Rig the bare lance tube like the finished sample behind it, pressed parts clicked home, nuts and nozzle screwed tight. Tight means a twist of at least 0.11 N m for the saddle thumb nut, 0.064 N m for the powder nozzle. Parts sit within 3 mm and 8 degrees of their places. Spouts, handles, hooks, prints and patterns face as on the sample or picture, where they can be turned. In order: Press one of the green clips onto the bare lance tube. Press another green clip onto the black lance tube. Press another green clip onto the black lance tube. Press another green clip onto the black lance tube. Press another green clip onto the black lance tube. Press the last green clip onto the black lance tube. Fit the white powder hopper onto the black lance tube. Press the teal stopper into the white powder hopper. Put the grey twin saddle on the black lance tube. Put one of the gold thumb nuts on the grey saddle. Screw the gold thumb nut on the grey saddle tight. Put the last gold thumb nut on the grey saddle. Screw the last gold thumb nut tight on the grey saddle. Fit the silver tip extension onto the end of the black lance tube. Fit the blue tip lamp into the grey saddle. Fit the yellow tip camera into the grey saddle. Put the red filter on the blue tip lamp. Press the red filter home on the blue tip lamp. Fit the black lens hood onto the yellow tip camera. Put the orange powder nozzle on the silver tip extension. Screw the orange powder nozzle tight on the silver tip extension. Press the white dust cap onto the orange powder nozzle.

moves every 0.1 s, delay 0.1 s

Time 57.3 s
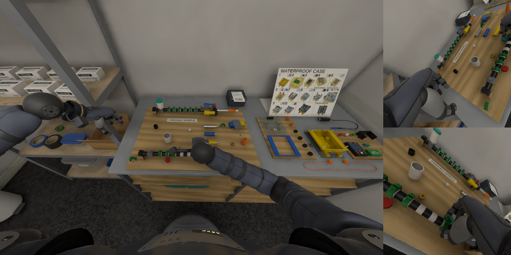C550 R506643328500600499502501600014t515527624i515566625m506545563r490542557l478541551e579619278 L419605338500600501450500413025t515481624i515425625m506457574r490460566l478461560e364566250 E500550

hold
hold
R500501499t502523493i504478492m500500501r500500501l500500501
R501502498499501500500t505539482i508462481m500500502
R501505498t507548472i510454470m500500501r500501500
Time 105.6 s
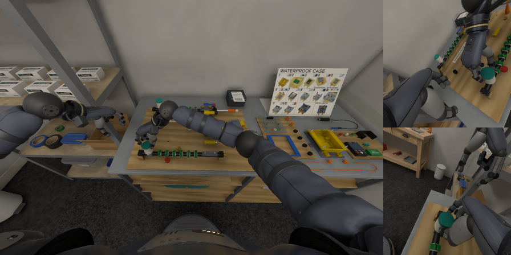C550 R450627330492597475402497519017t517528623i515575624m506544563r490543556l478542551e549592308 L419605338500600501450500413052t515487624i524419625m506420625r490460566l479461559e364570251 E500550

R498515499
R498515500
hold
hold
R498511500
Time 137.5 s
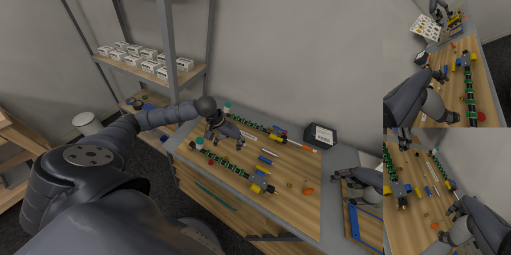C548 R619608279500600500501500600025t515519624i515575626m506543574r490540566l478539560e627561175 L537617329502600501401502513080t515501624i524406625m506406626r490459565l478460559e439594336 E535549

L463487532500487501500r500501501
L463488532499486500500l500501501
L463488532499486500500
L463489532500486501500
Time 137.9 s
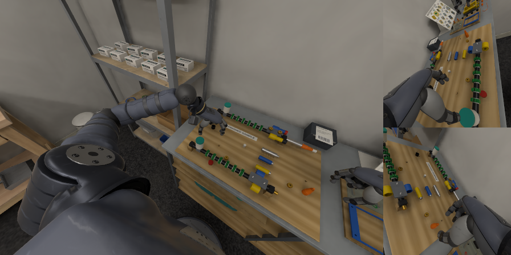C548 R619608279500600500501500600025t515519624i515575626m506543574r490540566l478539560e627561175 L521611343501600500400501492080t515501624i524406625m506406626r490460566l479461560e422586334 E535549

L463489533500486501500e468472490
L463491533500486501500
L464493531500486501500
L467495529500487500500
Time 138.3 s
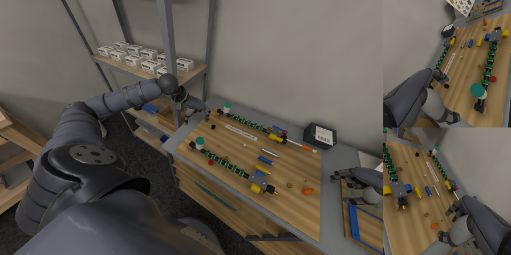C548 R619609279500600500501500600025t515519624i515575626m506543574r490540566l478539560e627561175 L503607359500600500405500469080t515501624i524406625m506406626r490460566l478461560e405572328 E535549

L475497522500490500500
L483499514500493500500
L492500507500496500500
hold
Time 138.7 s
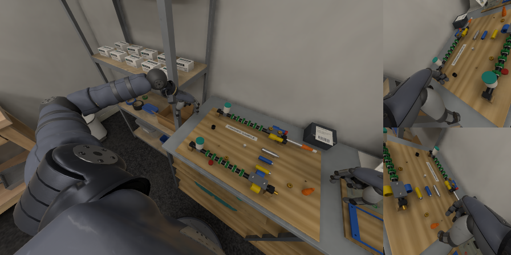C548 R619609279500600500501500600025t515519624i515575626m506543574r490540566l478539560e627561175 L495606366500600500409500459080t515501624i524406625m506406626r490460566l478461560e400567325 E535549

hold
hold
E492500
E468501
E436503
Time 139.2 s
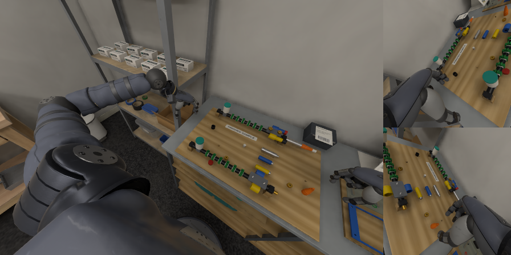C548 R618609281500600500499500600025t515519624i515575626m506543574r490540566l478539560e628561178 L493606366500600500410500456080t515501624i524406625m506406626r490460566l478461560e398566324 E534549

E408504
E395504
E403504
E430503
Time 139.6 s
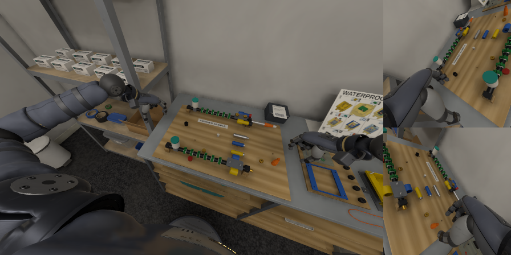C549 R596608316500600500468500595025t515519624i515575626m506543574r490540566l478539560e638561220 L451606357500600500428500431080t515501624i524406625m506406626r490460566l478461560e374566287 E516549

hold
hold
hold
hold
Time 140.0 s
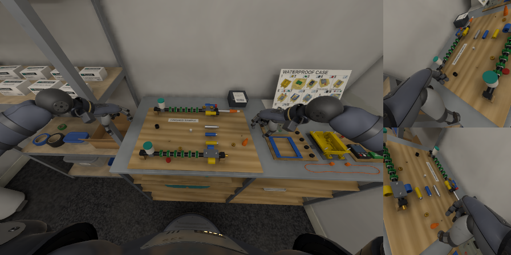C550 R573608336500600500446500584025t515519624i515575626m506543574r490540566l478539560e636560254 L422606342500600500447500415080t515501624i524406625m506406626r490460566l478461560e365566256 E502550

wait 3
Rt500499500i500502500m500500501
Rt500492502i501510502m499501514
Rt500480501i504519501m498517537
Rt500473499i507526499m499541548
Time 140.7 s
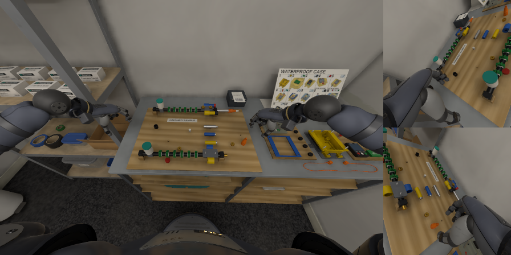C550 R573608336500600500446500584032t515515625i516581627m506543581r490540566l478539560e636560254 L422606342500600500447500415080t515501624i524406625m506406626r490460566l478461560e365566255 E502550

Rt500476497i506521497m500555536
Ri505513497m502544516
Rm501528502
Rm501513500
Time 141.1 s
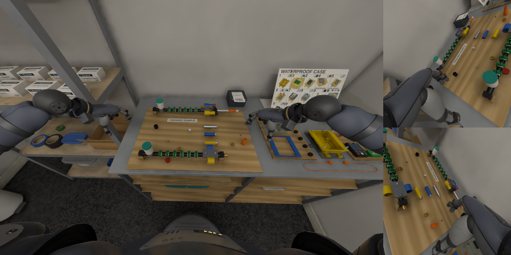C550 R573608336500600500446500584096t515488623i523603625m506600626r490540566l478539560e636560254 L422606342500600500447500415080t515501624i524406625m506406626r490460566l478461560e365566255 E502550

Rt500501500i501501500m500502500
R500500500500499500500t500509501i500492500m500488500
R499501501t500515501i500490500m500489500
R498503501500497500500t500515501i500489500m500489500
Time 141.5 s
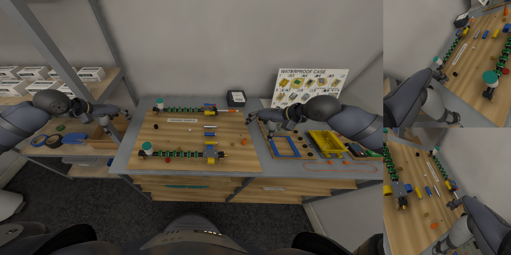C550 R573608337500600500445500584085t515496624i523595626m506595625r490540566l478539560e636560254 L422606342500600500447500415080t515501624i524406625m506406626r490460566l478461560e365566255 E502550

R497506502500495500500t500513501i500490500m500488500
R496508503500493500500t500513500i500489500m500488500
R495510504500492500500t500513500i500489500m500488500
R494513504500491500500t500510500i500490500m500488500
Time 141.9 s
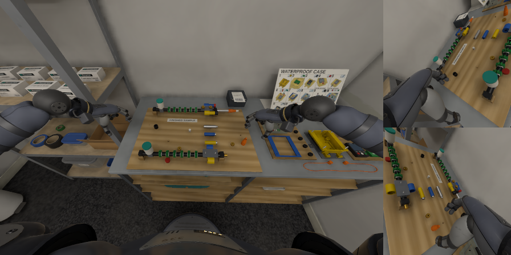C550 R571612338500600500437500578055t515512625i523583626m506582626r490540566l478539560e635562257 L422606342500600500447500415080t515501624i524406625m506406626r490460566l478461560e365566255 E502550

R494515505500490500500t500510500i500489500m500488500
R493516505500489500500t500508500i500495500m500494500
R493518506500488500500t500502500i500494500m500496500
R493519506500488500500t500503500
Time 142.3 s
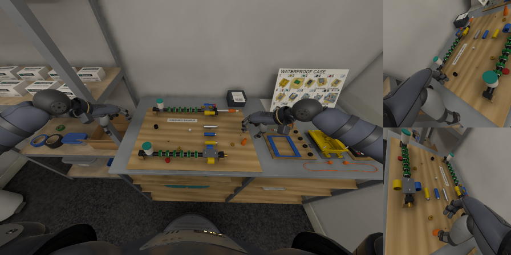C550 R569618340500600500427500568037t515522625i523574626m506572626r490540566l478539560e634565260 L422606342500600500447500415080t515501624i524406625m506406626r490460566l478461560e365566255 E502550

R492520506500488500500t500504499i500495499m500496499r500500499l501500499
R492520506500488500500t500501500i500498500m500499500r500501500l501500500
R492521506500488500500t500501500
R492521506501488500500t500499500
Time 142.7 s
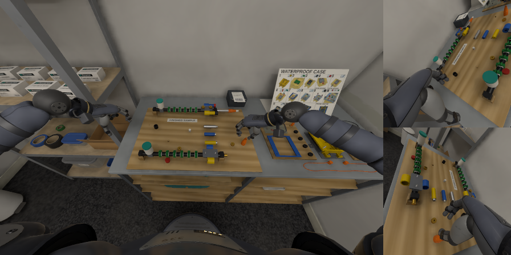C550 R565626343500600500416500554031t515524624i523570625m506570625r490540566l479539559e631570266 L422606342500600500447500415080t515501624i524406625m506406626r490460566l478461560e365566255 E502550

R492521506501488500500
R493520506500489500500
R493519505500489500500
R494518505500490500500
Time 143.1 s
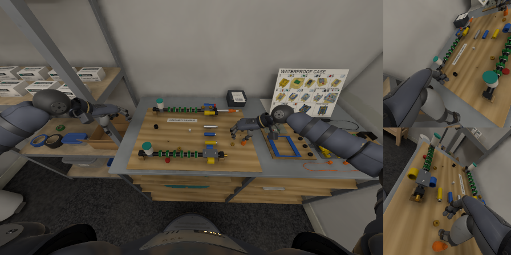C550 R562637345500600500407500536032t515523624i523570626m506570626r490541566l479539560e625577273 L422606342500600500447500415080t515501624i524406625m506406626r490460566l478461560e365566255 E502550

R494517505500491500500
R495515504500492500500
R496513503500492500500
R497510502500494500500
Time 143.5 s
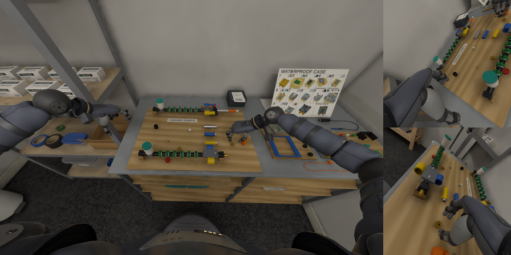C550 R560643347500600500403500525032t515523624i523570626m506570626r490541566l479539560e622580276 L422606342500600500447500415080t515501624i524406625m506406626r490460566l478461560e365566255 E502550

R498507501500497500500
R499503501
R500501500501499500500e500497503
hold
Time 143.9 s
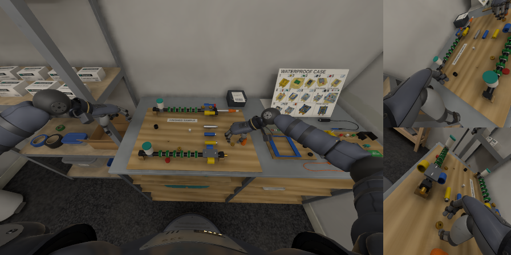C550 R559645348500600500402500521032t515523624i523570626m506570626r490541566l479539560e620582278 L422606342500600500447500415080t515501624i524406625m506406626r490460566l478461560e365566255 E502550

L500499500
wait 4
R500499500
hold
hold
hold
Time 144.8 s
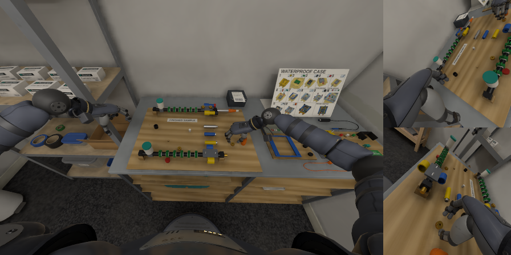C550 R559645348500600500402500520032t515523624i523570626m506570626r490541566l479539560e620581278 L422605342500600500447500415080t515501624i524406625m506406626r490460566l478461560e365566255 E502550

Lt507497501i500496499m500499500
Lt533479500i501485496m500488500r500501508l500500502
Lt554451487i502467486m500468495r498488538l499499518
Lt551427467i502461478m499457488r493443554l491474542
Lt518419453i501470480m498455478r492401527l483430533
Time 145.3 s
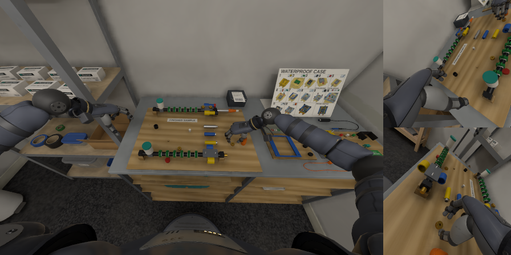C550 R559645348500600500402500520032t515523624i523570626m506570626r490541566l479539560e620581278 L422605342500600500447500415073t558472621i525383618m506385624r489459589l478462570e365566255 E502550

Lt491439461r494410499l483421510
Lt481466478i501492492m499489491l487444489
Lt488488493i500505504m500501500l497480488
Lt497503505i498548519m500532519r501505504l499495496
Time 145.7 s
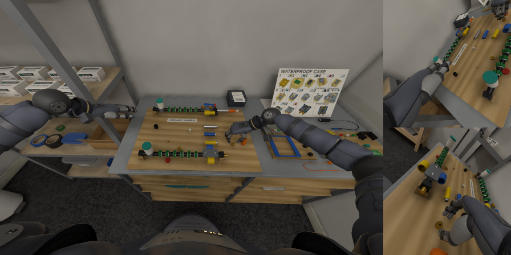C550 R559645348500600500402500520032t515523624i523570626m506570626r490541566l479539560e620581278 L422605342500600500447500415030t561400576i526360600m504350606r482361604l461383592e365566255 E502550

Lt496516516i495590500m500585511r504555518l503523512
Lt487527522i495587462m501605470r507596492l512567505
Lt479530521i496552448m501577442r507590453l517580473
Lt479521511m501529447r505549439l513555452
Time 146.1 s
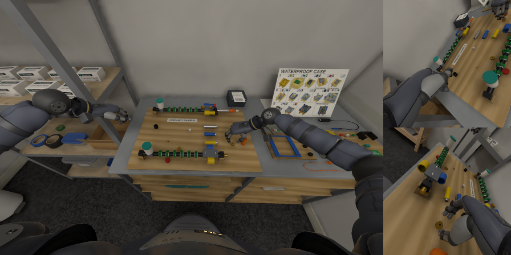C550 R559645348500600500402500520032t515523624i523570626m506570626r490541566l479539560e620581278 L422605342500600500447500415000t552418595i521454589m505449604r486436614l469427604e365566255 E502550

Lt487512505l507518460
Lt496503500i500500494m500499493l503500485
Lt499502500r500500496l501499495
R500502499
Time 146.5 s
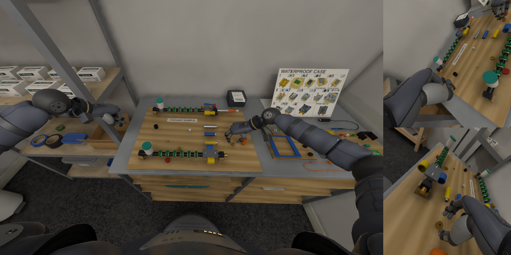C550 R559645348500600500402500520032t515523624i523570626m506570626r490541566l479539560e620581278 L422605342500600500447500415000t535433602i520458566m505460565r490462560l478463558e365566255 E502550

R500505499 Lt499502500m500500499
R500509500 Ll500500499
R500514500
R501514500
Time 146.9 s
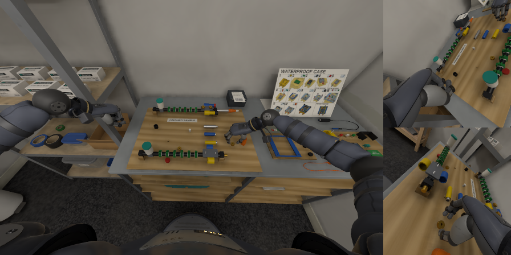C550 R559648348500600500402500520032t515523624i523570626m506570626r490541566l479539560e620582278 L422605342500600500447500415000t535435602i520458564m505460564r490463559l478462555e365566255 E502550

R501510500
R500505500
hold
hold
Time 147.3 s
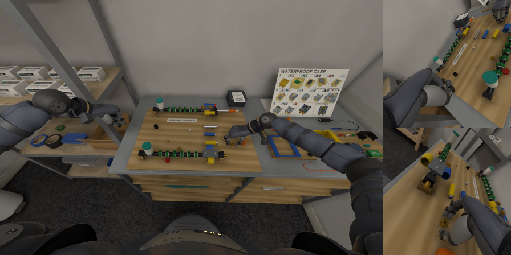C550 R559652348500600500402500520032t515523624i523570626m506570626r490541566l479539560e619584278 L422605342500600500447500415000t535435602i520458564m505460564r490463559l478463555e365566255 E502550

Rt500501500i500498500m500499500 L500501499500501500500
R500501500t500505500i500494500m500494500 L501504498500504500500
Ri500493500 L503508496500509500500
Ri500493499m500494499 L505516491500517500500
Rt500504500m500495499 L507524487500524500500
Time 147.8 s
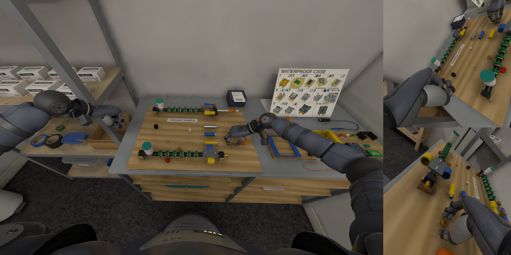C550 R559652348500600500402500520024t515527624i523565626m506566626r490541566l479539560e619584278 L422607341500600500441500419000t535435602i520458564m505460564r490463559l478463555e365566255 E502550

Rt500504500m500496500 L508531485500528500500
R500499499t500504500i500499500 L509535484500529500500
R500496500t500501500m500501500 L510537484500530500500
R500491500t500504499i500498500m500499499r500500499l500500499 L510538484500530500500
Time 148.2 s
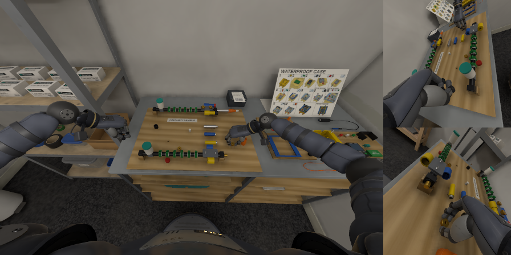C550 R559652347500600500402500520016t515530624i523561625m506561625r490541566l479539560e619584278 L426620334500600500415500448000t535435602i520458564m505460564r490463559l478463555e365570255 E502550

R497483498500497500500t501508498i500496499m500496498r500500497l500500497 L509539484500529500500
R493476494500493500500t501510497i499495498 L508538486500527500500
R485471489500486500500t501510497i499494498m500494498r500500497 L507533489500522500500
R478471484499480500500r500500497l501501497 L505527492500516500500
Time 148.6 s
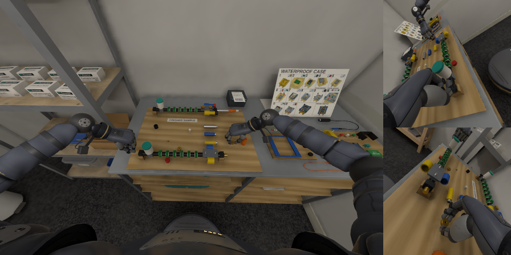C550 R557644346500600501401500513013t515532624i524560625m506561625r490541564l479539557e619581279 L430638327500600500400500492000t535435602i520458564m505460564r490463559l478463555e371583260 E502550

R472475480499476500500 L502521496500508500500
R470481478500475499500r500500497e489495517 L501516499
R469486477500474500500r500500497l500500498e486497518 L501513500
R469490477500474500500e483499519 L501511500500500501500
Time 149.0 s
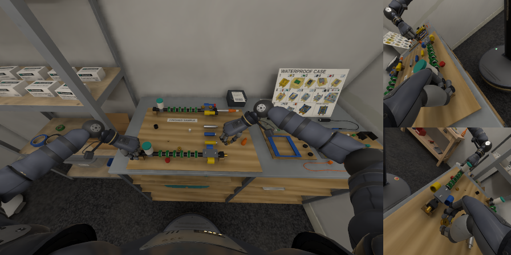C550 R545633337500600501403500477013t515532624i524560625m506560625r491540560l479540554e615579286 L431647326501600500400501503000t535435602i520458564m505460564r490463559l478463555e373587261 E502550

R471496479500475500500r500501497l500500498 L500509500
R473500482499477500500 L499511500
R479502487499482500500 Lm500499502
R487502493499488500500r499501499l500501499 L498511500499500501500
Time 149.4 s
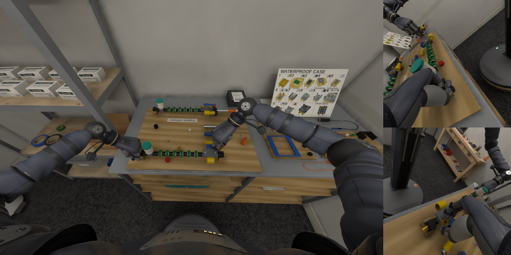C550 R533632330500600501415500447013t515532624i524560625m506560625r491541558l479540552e608580293 L432648327501600501400501503000t535435602i520458564m505460562r490463559l478463555e373587262 E502550

R494502498
R498501501
R499500502500500500500r500501499l500501499 Lm501499503
R499500502
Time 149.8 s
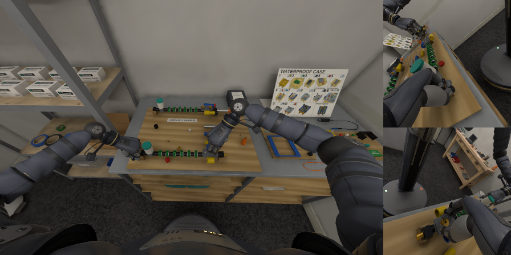C550 R530632327500600500422500438013t515532624i524560625m506560625r490542557l479541552e606581295 L432648327502600502400502503000t535435602i520458564m505460562r490463559l478463555e373587261 E502550

Lm500498504
Lm500498504
R499501503
R499502505
hold
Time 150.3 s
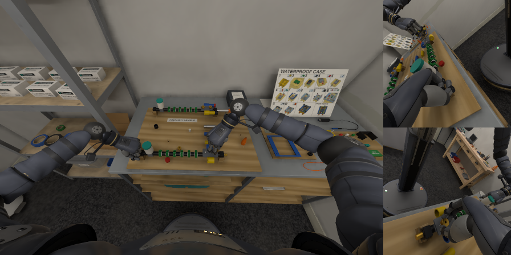C550 R530632327500600500422500438013t515532624i524560625m506560625r490543556l478542551e605581295 L432648327502600502400502503000t535435602i520458564m506460563r490463559l478463555e373587261 E502550

Lm500498504
hold
hold
R499502502
R500504502
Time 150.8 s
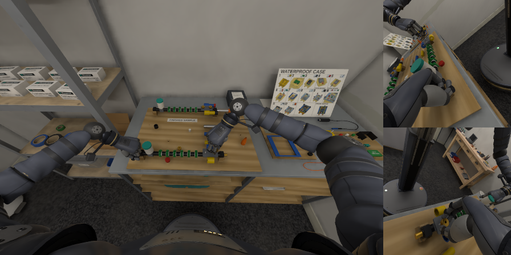C550 R530633328500600500422500438013t515532624i524560625m506560625r490543556l478542551e605581295 L431648327502600502400502503000t535435602i520458564m505460564r490463559l478463555e373587261 E502550

R500507502
R500509502499500501500
R500509502 Lm500498504
R500507502
